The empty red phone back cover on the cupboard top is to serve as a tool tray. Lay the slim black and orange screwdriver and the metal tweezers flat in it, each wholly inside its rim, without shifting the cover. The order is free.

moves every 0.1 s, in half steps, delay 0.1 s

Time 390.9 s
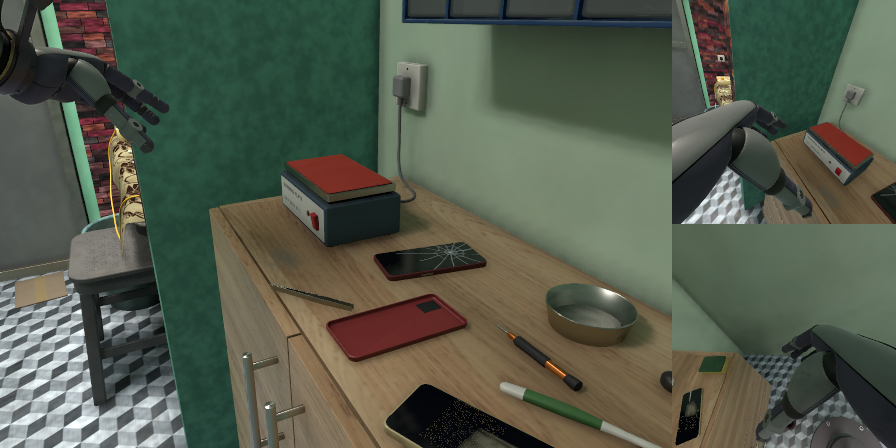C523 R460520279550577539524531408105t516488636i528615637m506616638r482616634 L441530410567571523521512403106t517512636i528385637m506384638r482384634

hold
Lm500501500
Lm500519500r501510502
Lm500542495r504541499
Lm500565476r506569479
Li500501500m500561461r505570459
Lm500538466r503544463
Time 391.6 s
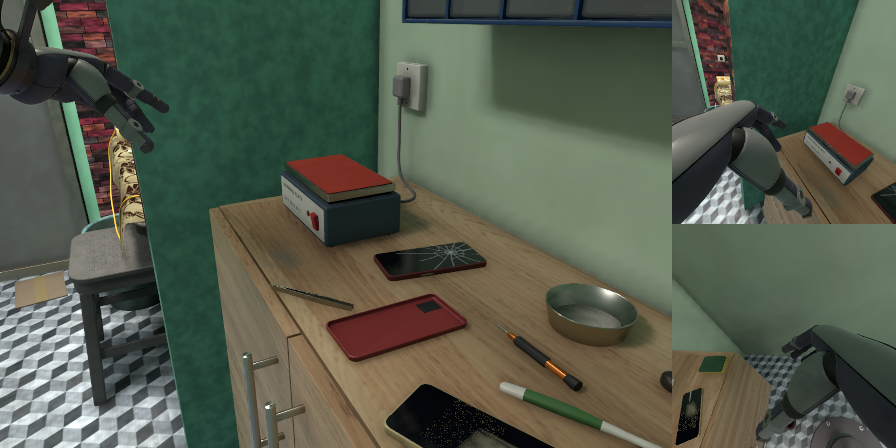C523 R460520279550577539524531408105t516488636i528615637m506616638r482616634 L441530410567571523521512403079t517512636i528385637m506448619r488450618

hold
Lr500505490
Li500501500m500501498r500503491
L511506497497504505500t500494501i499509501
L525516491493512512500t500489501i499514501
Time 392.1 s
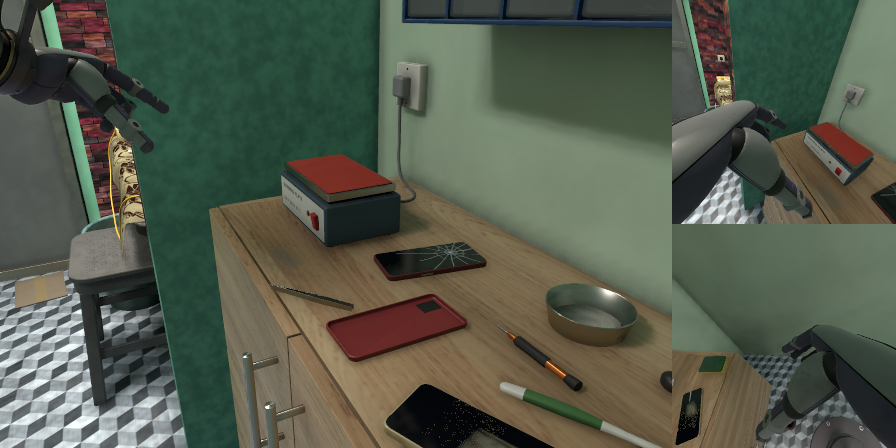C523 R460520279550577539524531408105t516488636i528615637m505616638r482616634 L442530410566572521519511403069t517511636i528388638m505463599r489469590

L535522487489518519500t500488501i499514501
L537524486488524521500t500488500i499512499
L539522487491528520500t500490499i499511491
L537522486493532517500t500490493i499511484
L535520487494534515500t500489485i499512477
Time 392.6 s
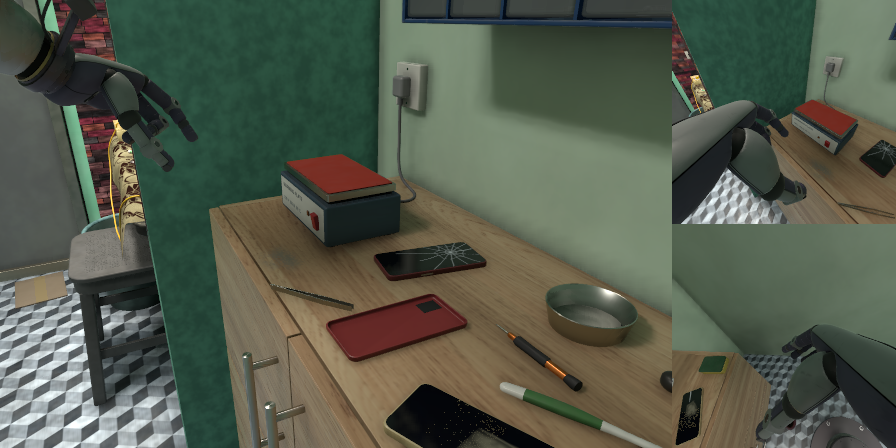C523 R460520279550577539524531408105t516488636i528615637m505616638r482616634 L451537405554584501495505400039t517492636i526410631m505463599r489469589

L532520488497536514500t500487481i499511483
L531518490500538512500t500489485i499511491
L528516490501538510500t500489490i499510498
L525516491502538508500t500491494i500505499
L525516491506538506500t500497498i500501499
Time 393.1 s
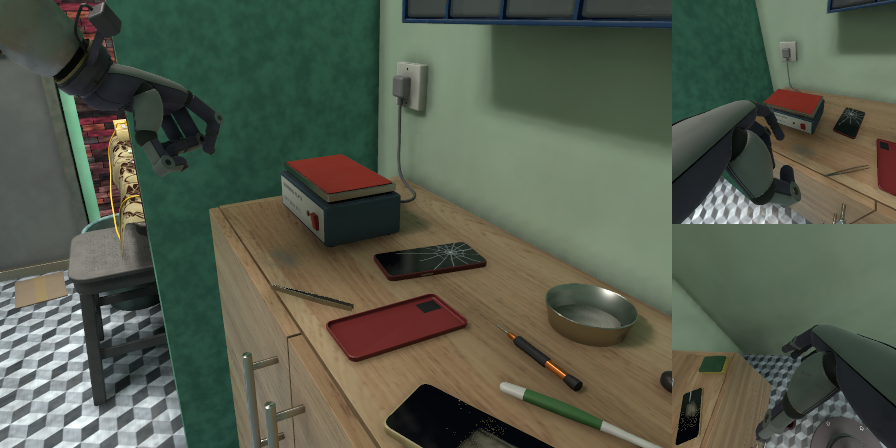C523 R460520279550577539524531408105t516488636i528615637m505616638r482616634 L459543402541590484461502408013t517474615i525426615m505463599r489469589

L525516491507538504500t500496499i499505498m500501498r500501498
L524516493507538504500t500498499i500502500m500501500r500501500
L524514495508538502500i500502499r500501499
L522514494509538500500t501493498i500505498m500501496r500501496
L522514494510538499500t500500499i500501500m500499500r500499500
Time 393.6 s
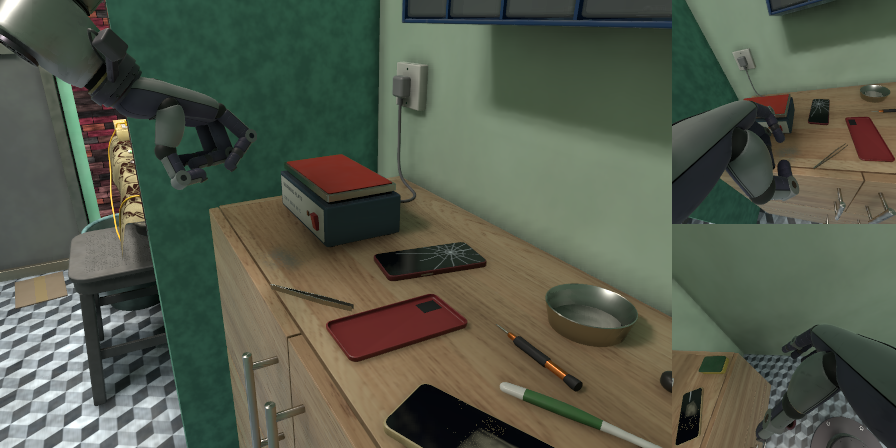C523 R460520279550577539524531408105t516488636i528615637m505616638r482616634 L465547399531592478431507428007t517470613i525429613m506464598r489470587

L522514494510536499500t500497499i500504499m500500498r500500498
L519512495511536497500t499502501i500497502m500499503r500499503
L519512495512536495500t500501501
L515514494511532497500
L512508495508522498500
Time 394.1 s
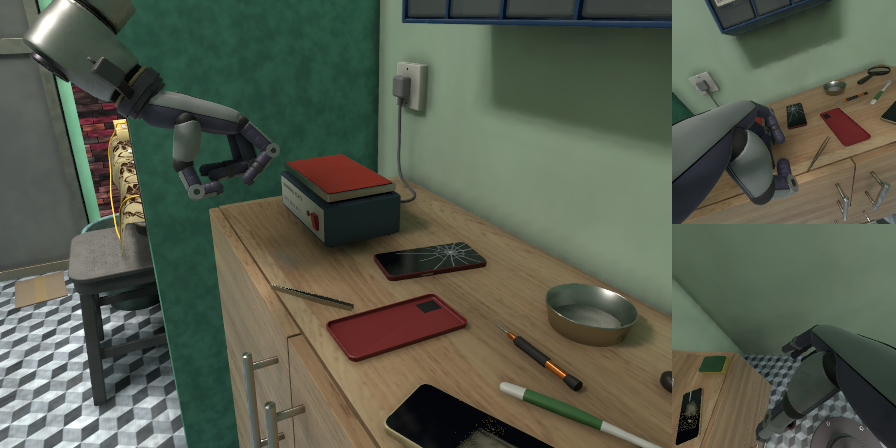C523 R460520279550577539524531408105t516488636i528615637m505616638r482616634 L470551398526594478411514456007t517469613i525429614m506464598r489469588

L510504499505516498500
L510502499504516497500
L510504499505518498500
L514508496508524498500
L516510495512530495500
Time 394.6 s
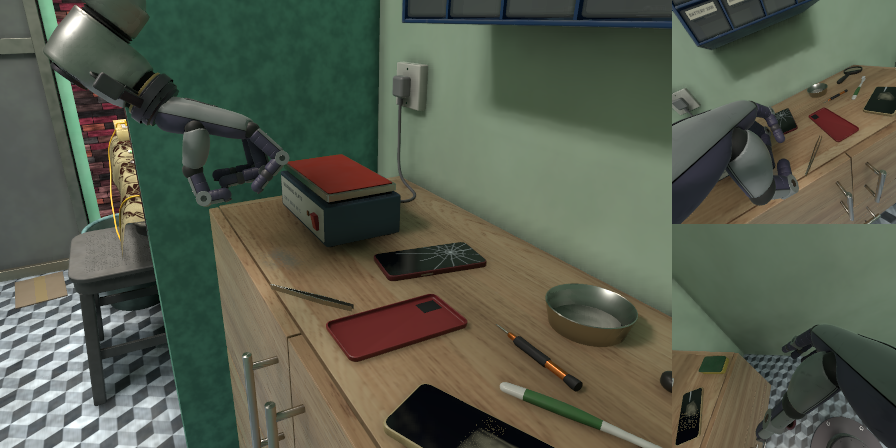C523 R460520279550577539524531408105t516488636i528615637m505616638r482616634 L473553397524595479405519474007t517470613i525429614m506464599r489469588

L516512495513534493500
L517512494513536493500
L519512495513536493500
L519512495514536492500
L517514494514536492500
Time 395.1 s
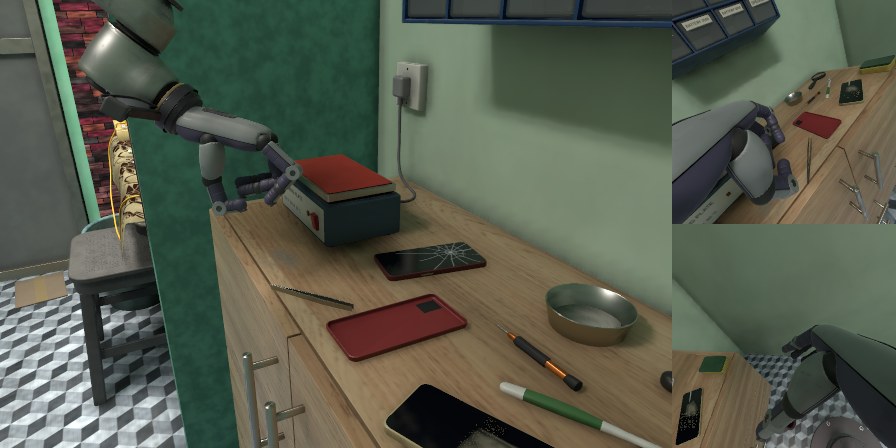C523 R460520279550577539524531408105t516488636i528615637m506616638r482616634 L477557395524596483404526510007t517470613i525429614m505464599r489469588

L517512494512536491500
L516512495512536491500
L516514495514536492500
L516514493514534492500
L516514493514534492500
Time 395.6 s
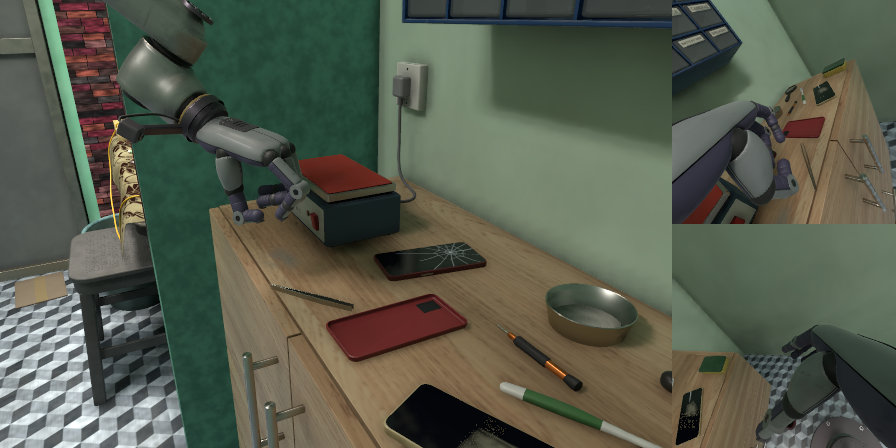C523 R460520279550577539524531408105t516488636i528615637m506616638r482616634 L482560394527595487415530544007t517470613i525429614m506464599r489469588

L515514494513536493500
L515514494513536493500
L515514494512534491500
L517514494514536492500
L517516494514536492500
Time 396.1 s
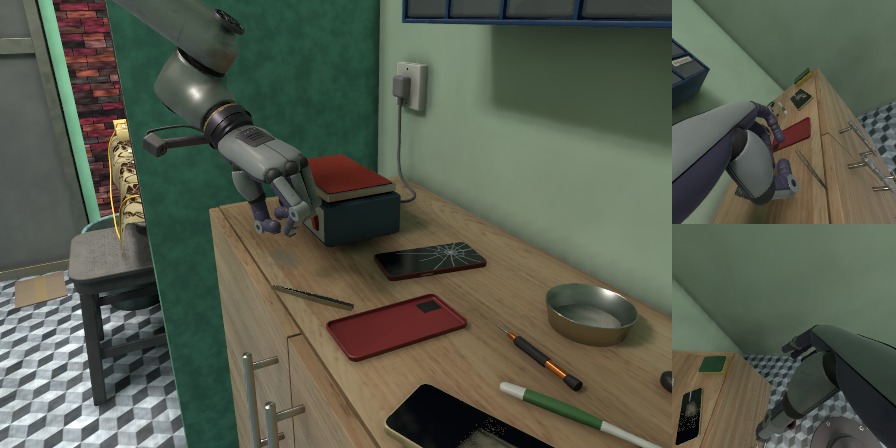C523 R460520279550577539524531408105t516488636i528615637m506616638r482616634 L486564392530595489438528573007t517470613i525429614m505464599r489469588

L516518493513536493500
L513518493515536494500
L515518494515534494500
L515518494515534494500
L516522493515534494500
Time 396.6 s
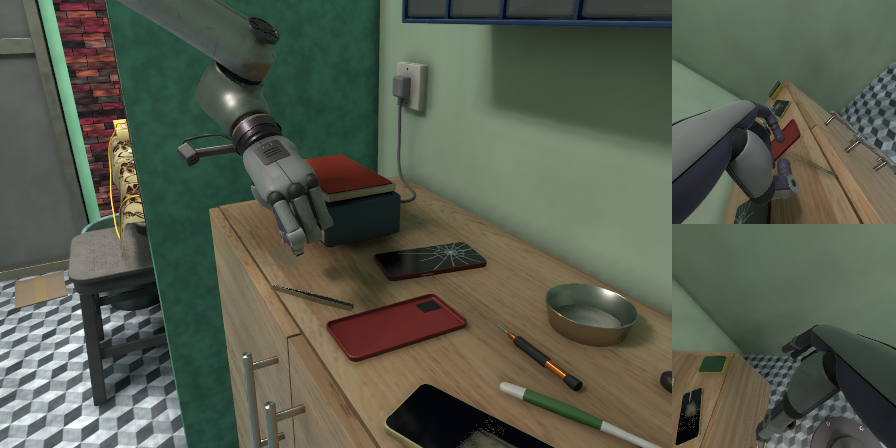C523 R460520279550577539524531408105t516488636i528615637m505616638r482616634 L490569391532594491467520592007t517470613i525428614m506464599r489469588

L516522493514534496500
L515524494513534498500
L513526493515532497500
L510526494513528498500
L506514497507518499500
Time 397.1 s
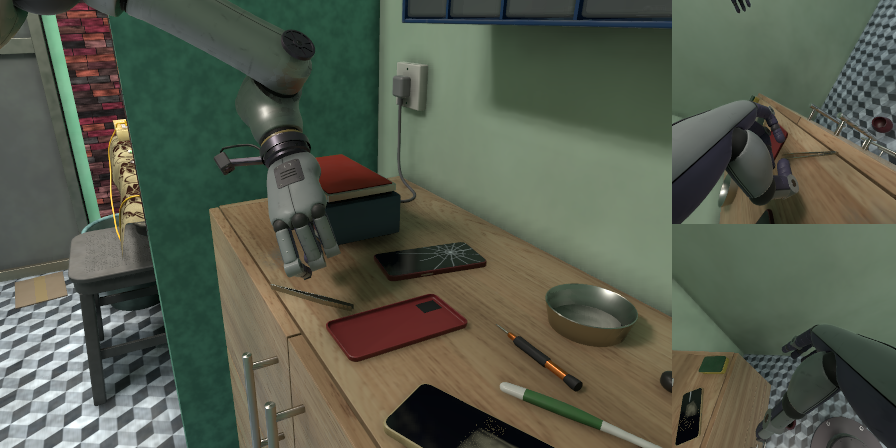C523 R460520279550577539524531408105t516488636i528615637m505616638r482616634 L493576389533594493498508600007t517470613i525428614m506464599r489469588

L503506499
hold
hold
hold
L500504500500502500500
L497508501500506500500
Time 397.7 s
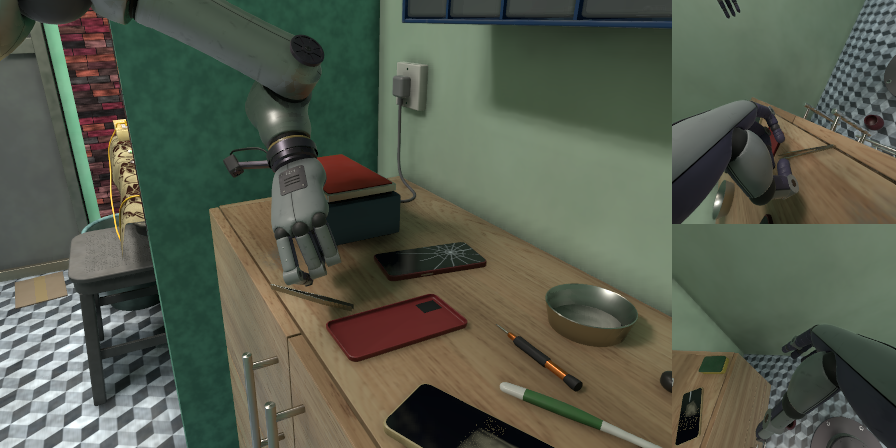C523 R460520279550577539524531408105t516488636i528615637m505616638r482616634 L494577389532594493501507600007t517470613i525428614m506464599r489469588

L496510503500510500500
L496510503500510500500
L495512502500510500500
L496510503500510500500
L496510503500510500500
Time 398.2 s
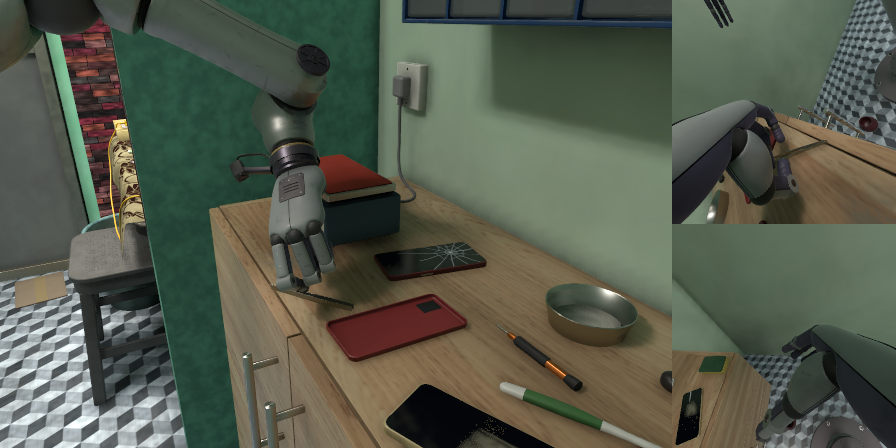C523 R460520279550577539524531408105t516488636i528615637m506616638r482616634 L493579389532594490511507599007t517470613i525428614m505464599r489469588

L496512503500508500500
L497510501
L500510500
L500512500
L500512500
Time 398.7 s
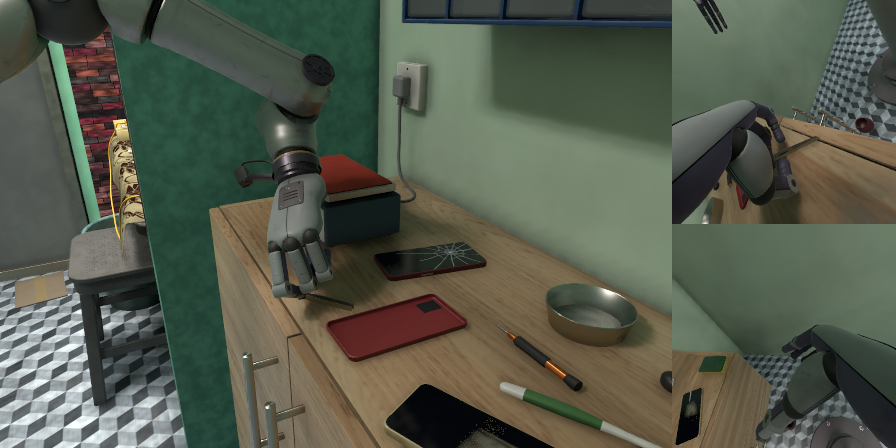C523 R460520279550577539524531408105t516488636i528615637m505616638r482616634 L492582389531594489514507599007t517470613i525428614m505464599r489469588

L500510500
L500510500
L500512500
L500500500
hold
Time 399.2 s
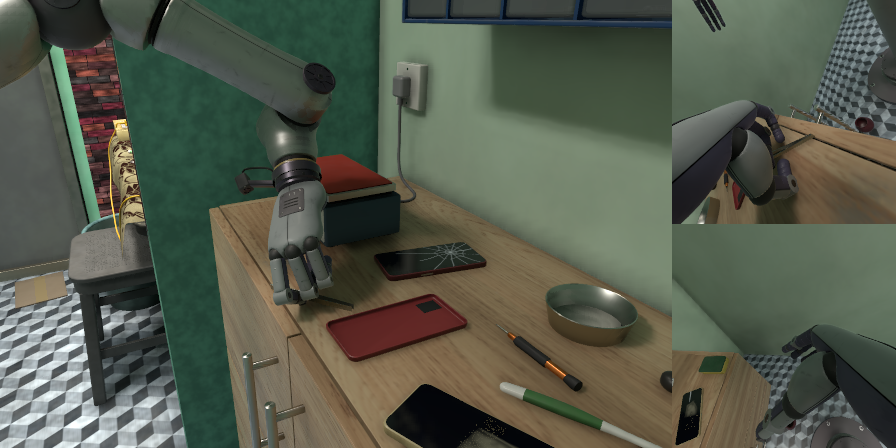C523 R460520279550577539524531408105t516488636i528615637m506616638r482616634 L492584389531594489514507599007t517470613i525429613m506464599r489469588

Li500499501
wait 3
Lt500497500i500502501
Lt500495500i500505500
hold
Li500505500
Lt500498500i500505500
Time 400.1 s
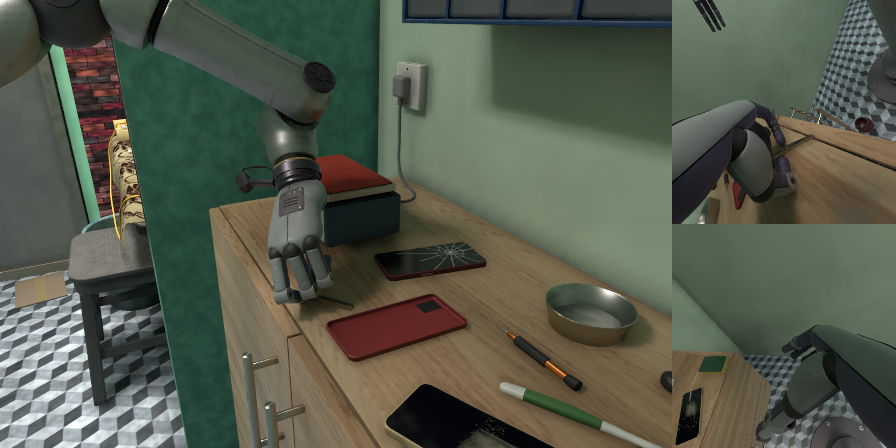C523 R460520279550577539524531408105t516488636i528615637m506616638r482616634 L492584389531594489514507599001t517466613i525433614m505464599r489469588

hold
Lt500498500i500505501
Lt500497500i500504501
Lt500497500i500504501
Lt500496500i500505500
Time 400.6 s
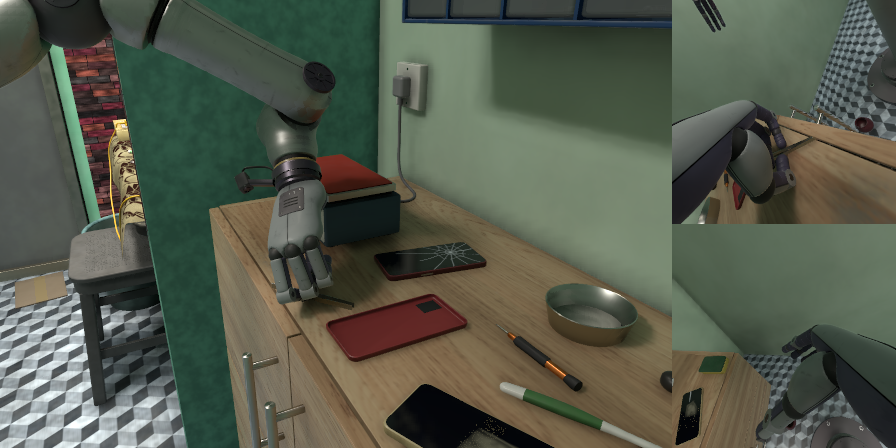C523 R460520279550577539524531408105t516488636i528615637m506616638r482616634 L492584389531594489514507599000t517462613i524440614m505464599r489469588

Lt500496500i500505500
Lt500500499i500500499
Lt500499498i500500498m500501498r500501498
Li500501498m500502495r500502495
hold
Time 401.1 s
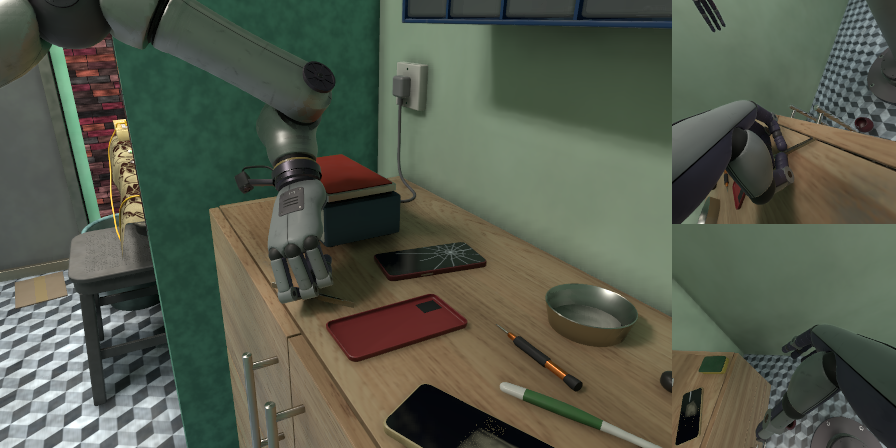C523 R460520279550577539524531408105t516488636i528615637m505616638r482616634 L492584389531594489514507599000t517460612i524442613m505464598r489470588

Li500501500m500502495r500501495
Lm500502495r500501495
L500502500t500499500m500501495
Li500501500r500500496
Lr500500498
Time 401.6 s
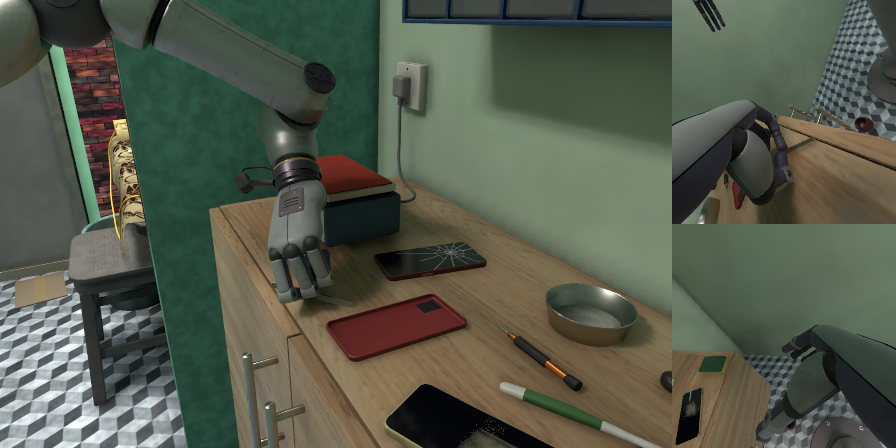C523 R460520279550577539524531408105t516488636i528615637m505616638r482616634 L492584389531594489514507599000t517459612i524443613m505467590r489472580

hold
L500504500
Li500502500m500500499r500500499
Lt501499499m500501498r500500498
Lt501498499i500503499m500501496r500500497
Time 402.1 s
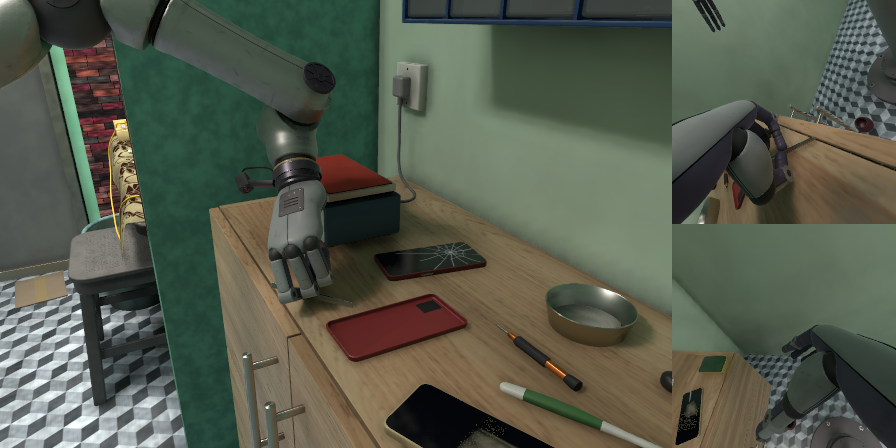C523 R460520279550577539524531408105t516488636i528615637m506616638r482616634 L492584389531594489514507599000t517459612i524443613m505467588r489471578

L500502500m500501496r500500496
L501492498m500500496
L504480497m500500497r500500497
L510466494500494500500t500499499i500502499m500500499r500500499
L517460491500486500500t500500499m500500502r500500502
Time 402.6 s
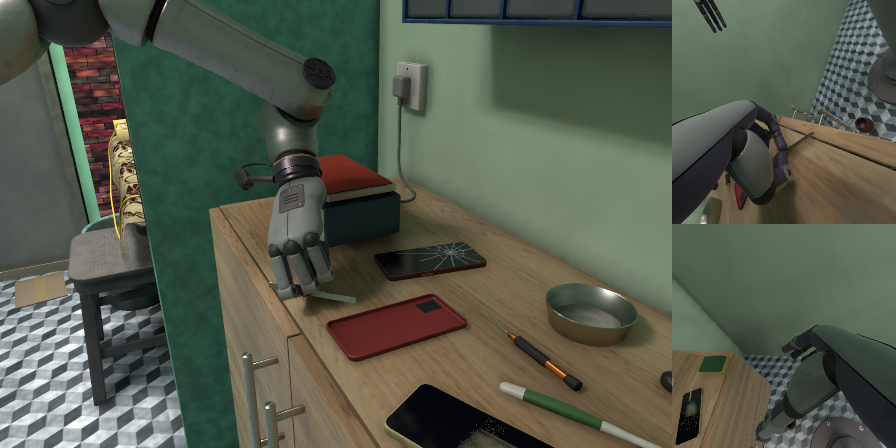C523 R460520279550577539524531408105t516488636i528615637m505616638r482616634 L493581389531594489514507599000t518458613i524443614m506467583r489471573

L524460486500476500500m500500504r500500504
L530470483500470500500
L532482483500466500500m500499503r500500503
L533490482500464500500
L532494483501464498500
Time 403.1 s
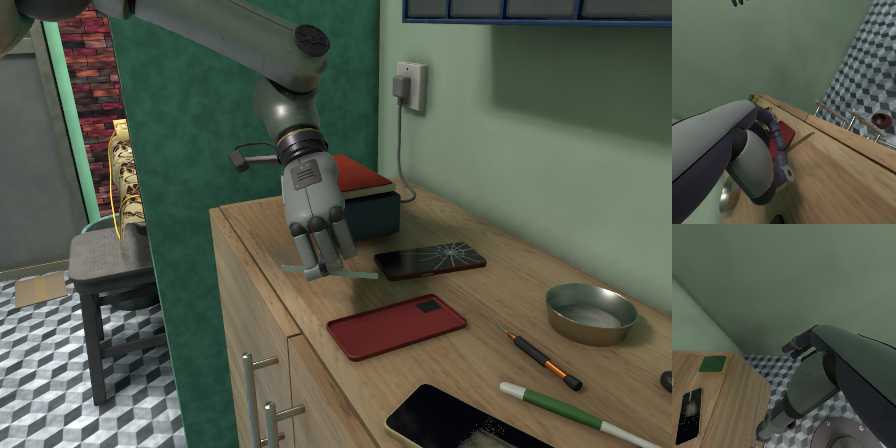C523 R460520279550577539524531408105t516488636i528615637m506616638r482616634 L500573385532595498488507599000t518459612i524444613m506467587r489471577

L532496483501464498500
L530498483500464500500t500499499
L529500484500466500500i500501500
L530500483500466500500
L532502483500464500500
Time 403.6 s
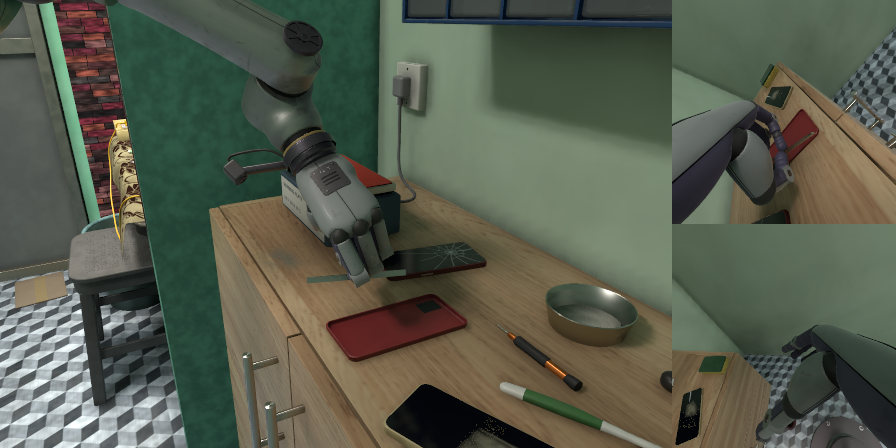C523 R460520279550577539524531408105t516488636i528615637m506616638r482616634 L509573381531595509456506590000t518459613i524444614m506467588r489471578

L533506482501464498500t500498499i500502499
L534508480503466499500i500503499m500501499r500500499
L537514479502468501500t500497499m500501498r500500498
L537520479500474500500i500504498m500501497r500500497
L531524481501486498500t500497498m500500496r500500496
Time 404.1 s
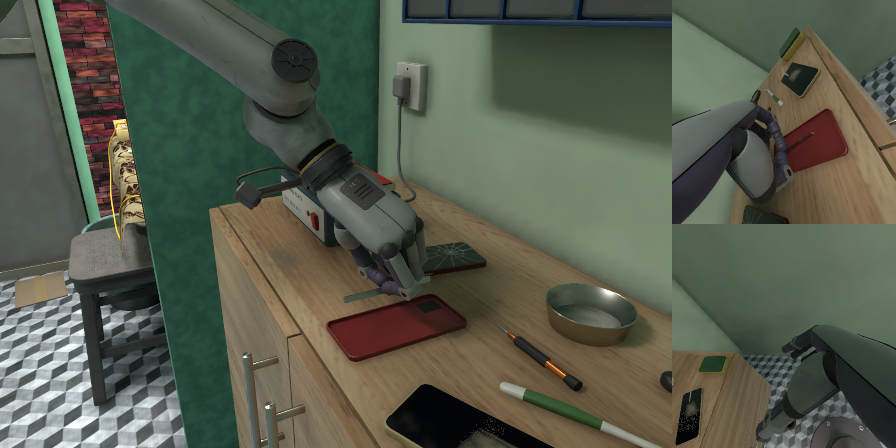C523 R460520279550577539524531408105t516488636i528615637m505616638r482616634 L518575376527595518430506571000t517459613i524444615m506467587r489471577

L521524487
L510516494i500503498m500500498
L503506499t500498498i500502498m500500501r500500501
Lm500500503r500500503
Lm500500504
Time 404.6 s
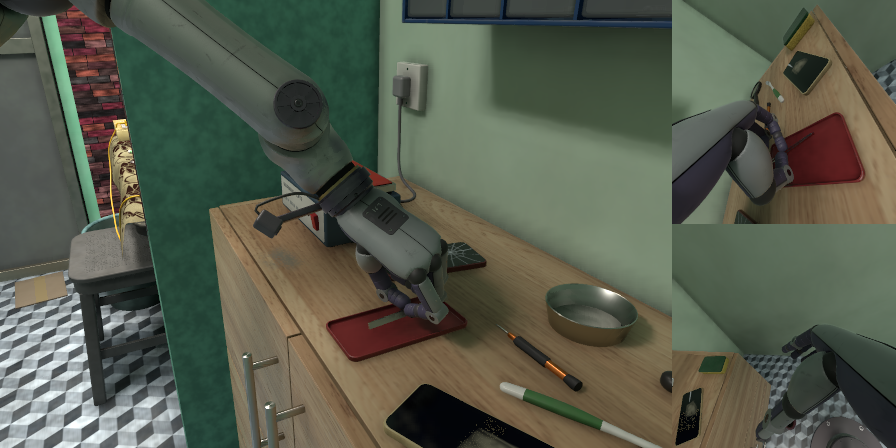C523 R460520279550577539524531408105t516488636i528615637m505616638r482616634 L522579374527594520428506569000t517459613i524444614m506467584r489471574

Lt500499499r500500503
L497500498500504500500
L494502494498508499500
L492502493498510499500
L492502493500510500500
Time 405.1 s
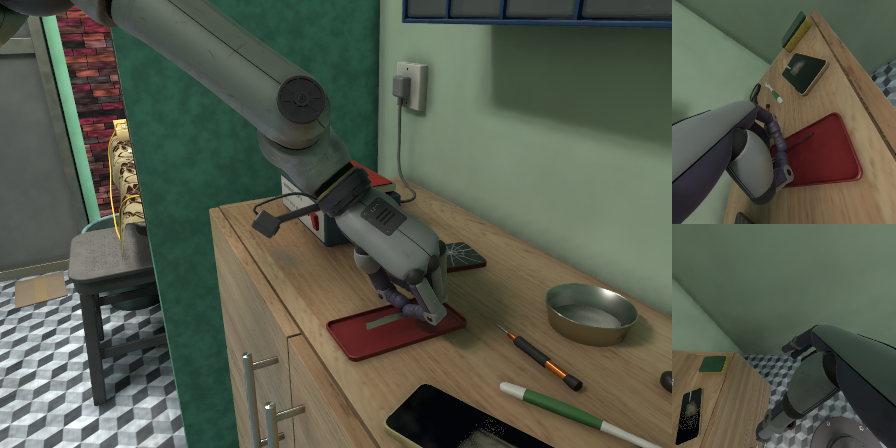C523 R460520279550577539524531408105t516488636i528615637m506616638r482616634 L521579373528594518430507571000t517458613i524444614m506467587r489471577

L494500494499510502500
L495500493497510501500
L495502493498510499500
L494504494500508500500
L497506498
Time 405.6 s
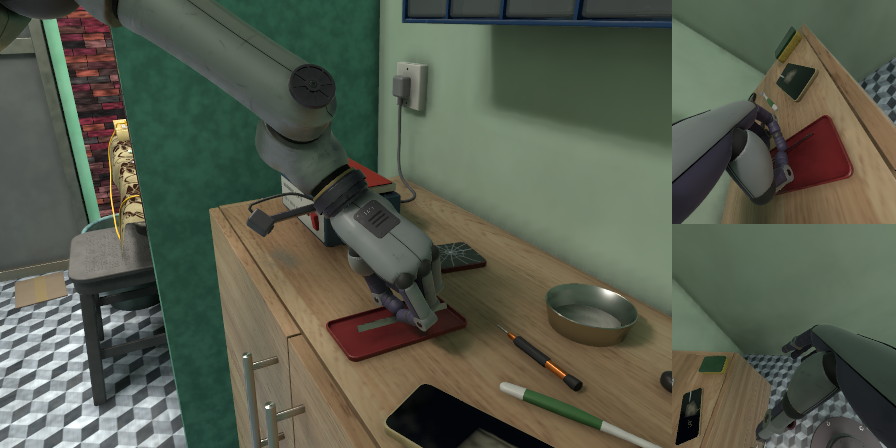C523 R460520279550577539524531408105t516488636i528615637m505616638r482616634 L519580371529594515437507578000t517458613i524444614m506467587r489471577

L498508499
L500510500
L500510500
L502510501
L500510500
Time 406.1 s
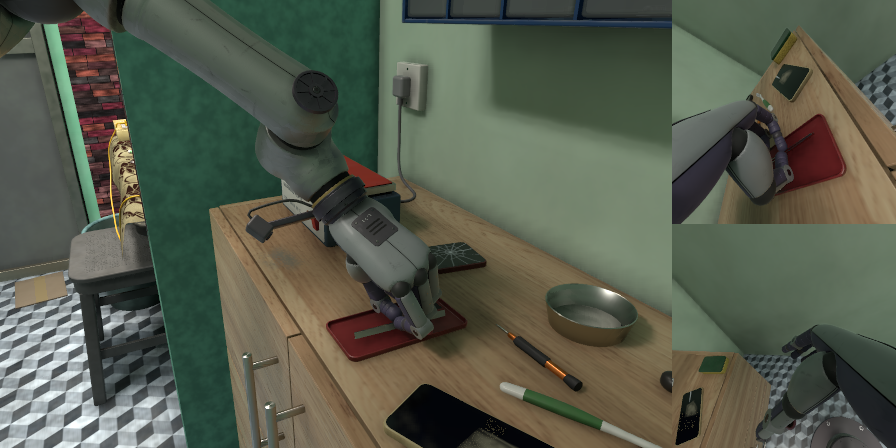C523 R460520279550577539524531408105t516488636i528615637m505616638r482616634 L519582371529594515438507578000t517458613i524444614m506467587r489471577

L500510500
L500500500
hold
hold
L500500500
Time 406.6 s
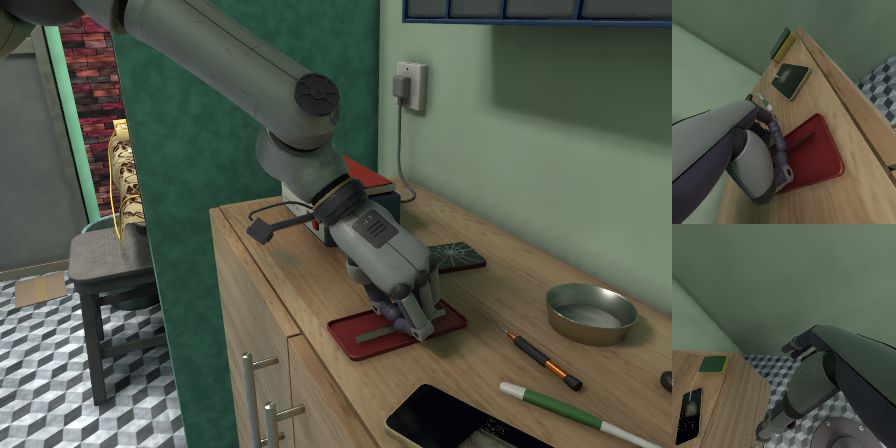C523 R460520279550577539524531408105t516488636i528615637m505616638r482616634 L519582371529594515438507578000t517458613i524443614m505467587r489471577

hold
hold
hold
L500498500
hold
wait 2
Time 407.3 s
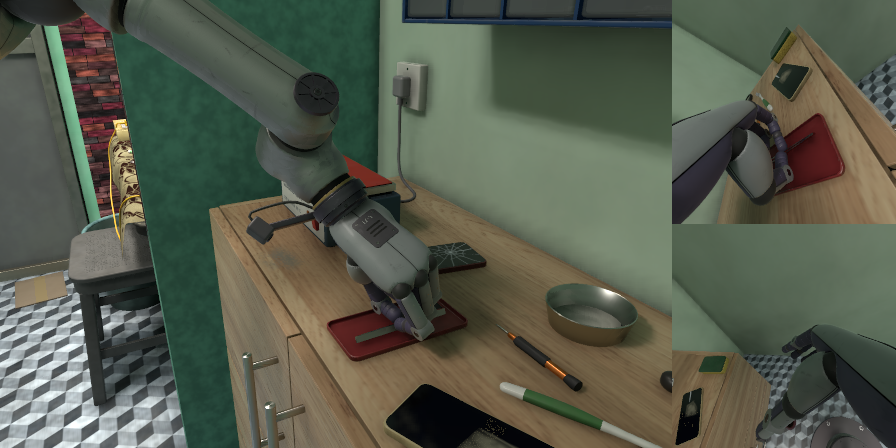C523 R460520279550577539524531408105t516488636i528615637m506616638r482616634 L519582371529594515438507578000t517458613i524443614m505467587r489471577

Li500501499
Lt500500499i500500499
Lt500501500i500499500
Lt500502501i500498500
Lt500503502i500497501
Lt500503500i501497500
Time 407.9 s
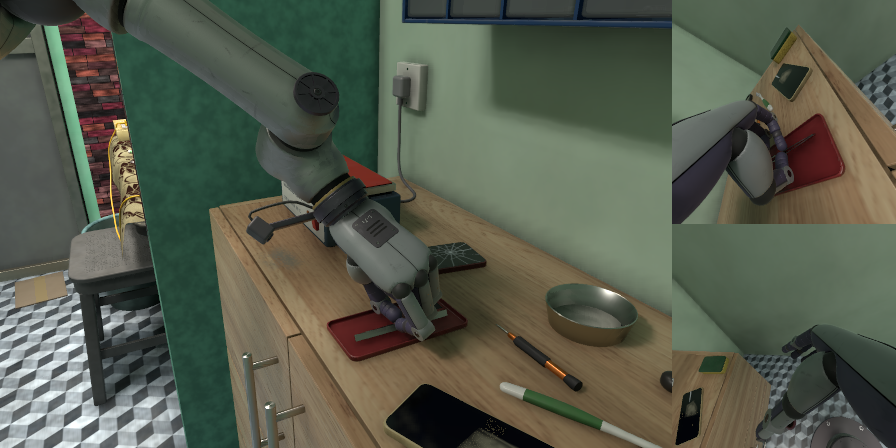C523 R460520279550577539524531408105t516488636i528615637m505616638r482616634 L519582371529594515438507578000t517460614i524441614m505467587r489471577

Lt500504499i501494500m500499504r500499504
Lt500502499m500498508r500499507
Lm500497509r500499508
Lt500499500m500497507r500499506
Lr500499504
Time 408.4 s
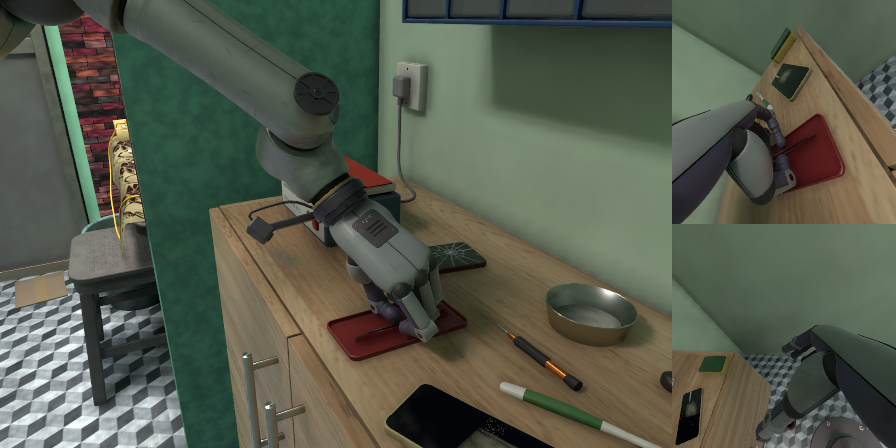C523 R460520279550577539524531408105t516488636i528615637m506616638r482616634 L519582371529594515438507578000t517463613i524435614m506465596r489470585

Lm500499502
L500498500r500499502
L500494500m500500501
L500486500
L500478500
L498470499
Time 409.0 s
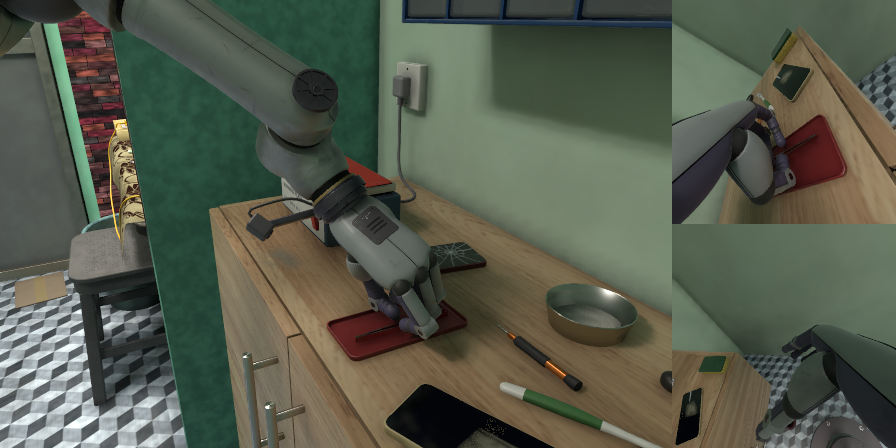C523 R460520279550577539524531408105t516488636i528615637m505616638r482616634 L519580371529594515438507578000t517463613i524435614m505464598r489469588

L498464499
L500466500
L500472500
L500480500
hold
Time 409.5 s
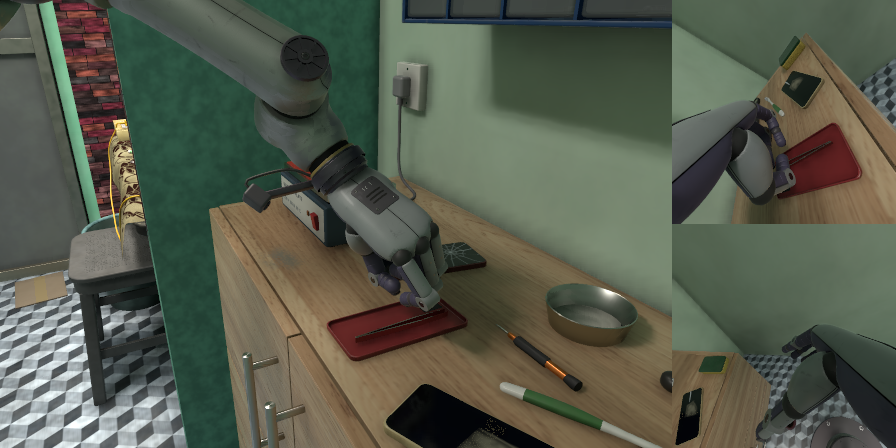C523 R460520279550577539524531408105t516488636i528615637m506616638r482616634 L519572371529594515438507578000t517463613i524435614m506464598r489469588

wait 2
Lt500501501i500498503
Lt502508511i501489515
Lt503523522i502470524
Lt499539522i503461521
Lt497540512i503466509
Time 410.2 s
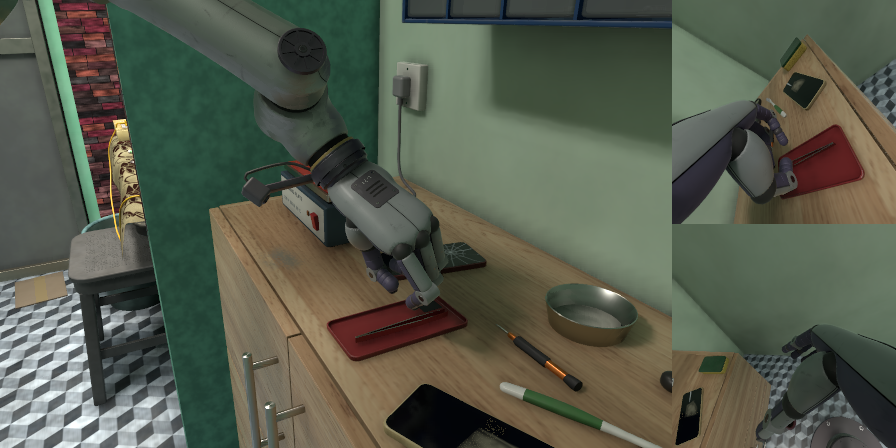C523 R460520279550577539524531408105t516488636i528615637m505616638r482616634 L519571371529594515438507578020t520476629i526417634m505464598r489469588

Lt498527502
Lt499513499i501489498
Lt500505499
hold
hold
